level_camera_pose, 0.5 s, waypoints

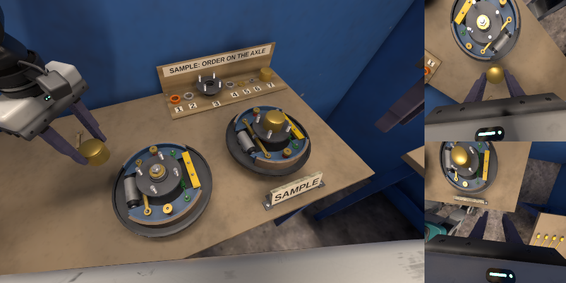R 357 269 244, 0 100 0, 93 0 37, 41. L -269 336 225, -1 100 1, -31 0 -95, 51. Base. Head -4 54. Camera 507, 0 81 58, 100 0 0
R589567311500600500593500537041 L433584306499600501469500405051 B500500500 E500500

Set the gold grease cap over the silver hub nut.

L462578300500600500482500402041
